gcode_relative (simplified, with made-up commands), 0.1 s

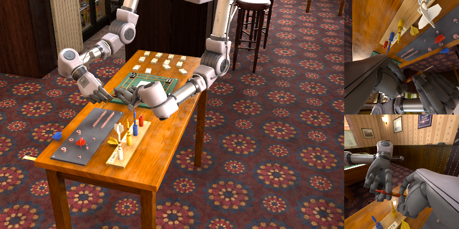R 441 12 206, -52 40 -76, 51 85 10, 0, tips 15 38 108, 21 53 110, 5 46 62, -12 43 55, -28 41 51. L 409 15 230, 16 -98 11, 49 17 85, 2, tips 15 -37 124, 21 -55 125, 5 -54 125, -11 -40 60, -27 -37 55. Base. Camera 1235 1061 940, -63 -58 -52, -69 73 2

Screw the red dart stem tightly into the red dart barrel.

T2 G91 G1 X0.0 Y0.0 Z0.0 A0.0 B0.0 C0.0 S0.0
T2 M100 (thumb) -0.2 5.9 3.3
T2 M100 (index) 1.0 -3.6 1.4
T2 M100 (middle) 0.0 -2.7 1.6
T2 M100 (ring) 0.0 1.0 1.0
T2 M100 (little) 0.0 0.9 0.3
